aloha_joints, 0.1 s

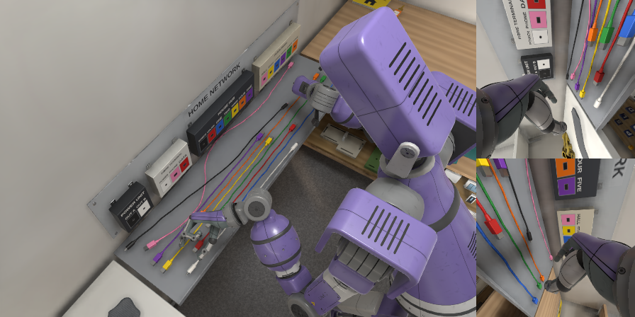R joints 39 37 -17 127 -14 -100 -1, 469 -362 109, 1 -75 -66, 100 1 0, 30, tips 15 15 125, 15 76 125, 6 43 74, -10 40 66. L joints 31 13 -12 131 -42 -93 -24, 442 327 120, 0 85 -52, -100 0 0, 30, tips 15 -15 125, 15 -76 125, 6 -44 75, -10 -40 66. Torso joints 409. Base. Camera 100 543 1077, 35 -45 -82, -82 -58 -3
[0.547, 0.219, -0.212, 2.293, -0.741, -1.625, -0.413, 0.31, 0.015, -0.015, 0.125, 0.015, -0.076, 0.125, 0.006, -0.044, 0.075, -0.010, -0.040, 0.066, 0.682, 0.643, -0.292, 2.217, -0.243, -1.738, -0.011, 0.31, 0.015, 0.015, 0.125, 0.015, 0.076, 0.125, 0.006, 0.043, 0.074, -0.010, 0.040, 0.066, 0.409, 0.000, 0.000, 0.000]

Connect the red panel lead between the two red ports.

[0.593, 0.211, -0.243, 2.284, -0.729, -1.674, -0.402, 0.17, 0.015, -0.024, 0.125, 0.015, -0.064, 0.125, 0.006, -0.044, 0.075, -0.010, -0.041, 0.066, 0.718, 0.597, -0.352, 2.220, -0.296, -1.783, -0.013, 0.17, 0.015, 0.024, 0.125, 0.015, 0.064, 0.125, 0.006, 0.043, 0.074, -0.010, 0.040, 0.066, 0.409, 0.000, 0.000, 0.000]
